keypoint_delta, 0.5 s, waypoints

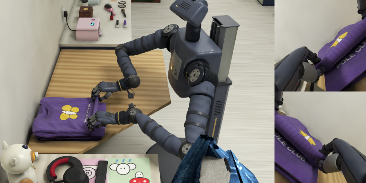R -197 1063 1439, -60 80 -2, -78 -59 -22, 2, tips 19 43 123, 22 61 126, 4 59 125, -13 54 122, -27 54 109. L -189 1064 1223, -60 80 -2, 79 59 -16, 3, tips 17 -44 121, 19 -63 126, 5 -61 125, -13 -56 121, -28 -57 109. Base. Camera 1859, 1 57 82, 100 -2 0

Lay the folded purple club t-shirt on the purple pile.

R516504500496497499503502501t501529484i498477490m500490496r501498499l500500500 L516503499496498500503504499t502475487i501522491m500510495r500500500l500500500 B500500500
